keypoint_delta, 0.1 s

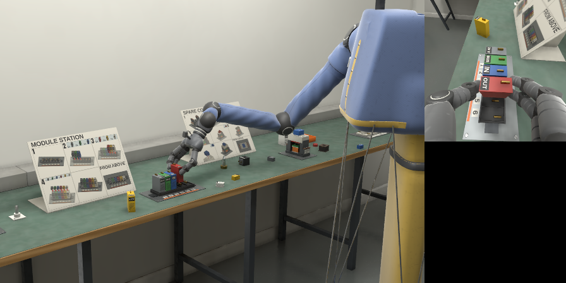R -146 755 2400, -50 75 -43, -66 0 75, 51, tips 0 -36 176, 15 37 178, -15 37 178. Base. Camera 853, 0 25 97, 100 -1 0

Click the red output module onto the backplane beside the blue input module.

R494507492492499511511499488t500544481i500463487m500463487 B500500500
